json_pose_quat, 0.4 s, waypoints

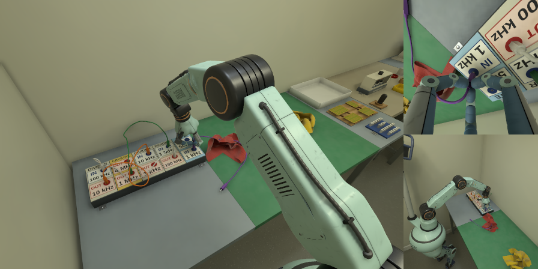R 517 -282 75, -16 -20 -97, 98 -18 -12, 7, tips 0 -13 132, 9 4 132, -10 6 132. Base. Camera 136 206 671, 43 -62 -66, -81 -58 1
{"arm": {"position": [0.517, -0.282, 0.075], "rotation": [0.025, 0.759, 0.638, -0.126], "gripper": 0.007, "thumb": [0.000, -0.013, 0.132], "index": [0.009, 0.004, 0.132], "middle": [-0.010, 0.006, 0.132]}, "base": [0.000, 0.000, 0.000]}

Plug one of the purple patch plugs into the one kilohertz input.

{"arm": {"position": [0.517, -0.283, 0.057], "gripper": 0.000, "thumb": [-0.001, 0.003, 0.119], "index": [-0.007, -0.005, 0.120], "middle": [0.009, -0.007, 0.113]}}
